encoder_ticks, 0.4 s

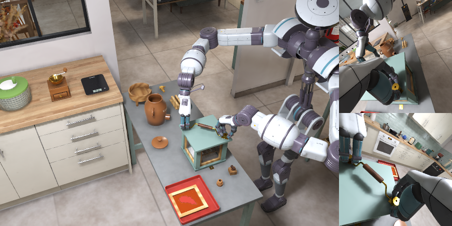R joints 87 42 -87 93 86 -49 -10, 734 -80 226, 0 -1 -100, 53 85 0, 35, tips 21 31 153, 33 86 155, 9 86 154. L joints 71 54 -72 118 75 -57 -5, 563 92 225, 1 1 -100, -41 91 1, 17, tips 21 -40 153, 34 -77 155, 9 -78 154. Torso joints 558. Base. Camera 1319 1166 1514, -27 -70 -66, -93 37 -1
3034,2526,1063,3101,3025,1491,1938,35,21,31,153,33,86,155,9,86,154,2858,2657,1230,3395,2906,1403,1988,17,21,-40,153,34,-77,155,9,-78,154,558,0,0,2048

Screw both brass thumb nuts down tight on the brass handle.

3013,2456,1125,2941,3286,1302,1402,34,21,31,153,33,86,154,9,86,154,2882,2597,1237,3270,3186,1274,1486,2,24,-61,146,32,-65,151,8,-68,150,558,0,0,2048
